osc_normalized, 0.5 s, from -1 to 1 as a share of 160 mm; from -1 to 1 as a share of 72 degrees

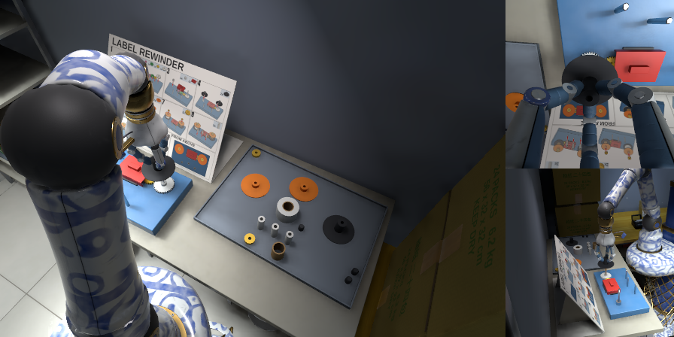R 447 82 147, 0 0 -100, 76 65 0, 17, tips 0 -17 147, 15 8 146, -14 8 146. Camera -12 -192 756, 61 5 -79, 12 -99 4

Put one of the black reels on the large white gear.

[0.000, -0.001, -0.200, 0.000, 0.000, 0.000, 0.97, 0.000, 0.000, 0.000, 0.000, 0.000, 0.000, 0.000, 0.000, 0.000]
